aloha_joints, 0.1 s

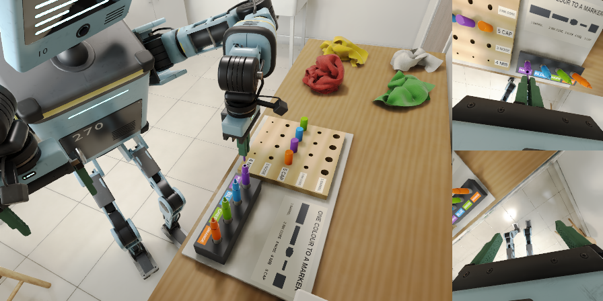R joints 150 42 -89 104 -65 103 -115, 461 -196 290, 0 0 -100, 0 -100 0, 110. L joints 146 39 -102 99 108 -90 81, 520 198 196, 0 0 -100, 40 -91 0, 4. Torso joints 336. Base. Camera 910 -143 702, -58 42 -70, 66 75 -9
[2.540, 0.689, -1.787, 1.725, 1.889, -1.577, 1.419, 0.04, 2.617, 0.736, -1.558, 1.816, -1.127, 1.805, -2.006, 1.00, 0.336, 0.000, 0.000, 0.000]

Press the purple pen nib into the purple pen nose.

[2.523, 0.692, -1.792, 1.736, 1.874, -1.561, 1.425, 0.00, 2.617, 0.736, -1.558, 1.816, -1.127, 1.805, -2.006, 1.00, 0.336, 0.000, 0.000, 0.000]
